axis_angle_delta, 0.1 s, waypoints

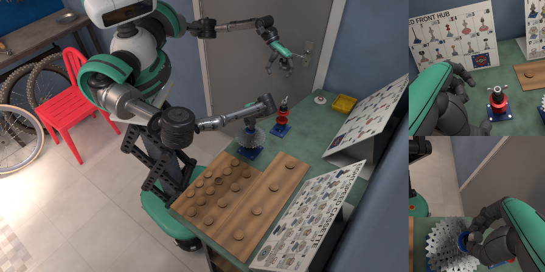R 443 -7 171, -1 1 -100, -53 85 1, 14, tips 15 33 124, 23 60 125, 6 65 125, -10 43 56, -22 42 51. L 525 213 271, -8 -42 -90, -98 20 -1, 40, tips 15 -9 117, 15 -85 118, 6 -43 75, -9 -40 66, -21 -39 60. Base. Camera 567 -792 995, -26 62 -74, 95 28 -10

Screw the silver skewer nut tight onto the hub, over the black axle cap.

right position: 0.1 0.1 0.0; rotation: 0.02 -0.01 -1.00 35.8; gripper: 0.0; thumb: 0.0 1.2 -0.4; index: -0.1 -0.3 -0.1; middle: 0.0 -0.8 -0.3; ring: 0.0 0.0 0.0; little: 0.1 -0.1 0.1
left position: 0.1 0.1 0.0; rotation: 0.78 0.06 -0.62 0.4; gripper: 4.0; thumb: 0.0 -0.1 0.0; index: 0.0 0.0 0.0; middle: 0.0 0.0 0.0; ring: 0.0 0.0 -0.1; little: 0.0 0.0 0.0
base: 0.0 0.0 0.0
